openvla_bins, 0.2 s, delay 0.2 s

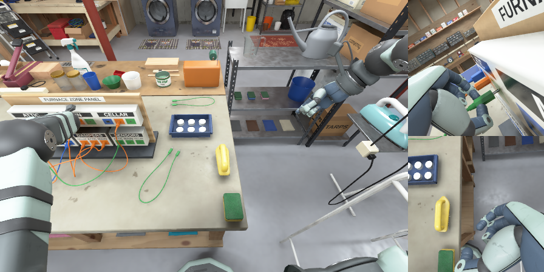R 269 -67 490, -76 61 23, 28 -1 96, 20, tips 14 17 91, 14 62 92, 5 37 62, -8 34 55. L -615 -29 658, -38 25 89, 91 26 32, 3, tips 15 -27 90, 15 -47 92, 6 -38 53, -8 -36 47. Base. Head -8 49. Camera 676, 0 -66 -75

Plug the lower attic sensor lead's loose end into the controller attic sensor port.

128 128 128 128 128 128 63 128 128 128 128 128 128 128 128 128 128 128 128 128 128 128 128 128 128 0 128 128 128 128 128 128 128 128 128 128 127 128 128 128 128 128 128
